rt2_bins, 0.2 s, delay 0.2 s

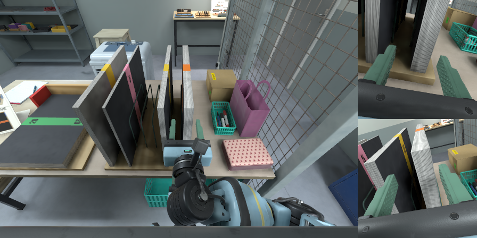R 414 -20 352, 100 1 1, 1 -100 -1, 60. L 413 -18 67, 100 0 0, 0 -100 0, 60. Base. Head 0 45. Camera 110 0 674, 71 0 -70, 0 -100 0

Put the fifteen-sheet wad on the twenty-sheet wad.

0 128 128 128 128 128 128 116 128 128 128 128 128 128 116 128 124 128 128 128
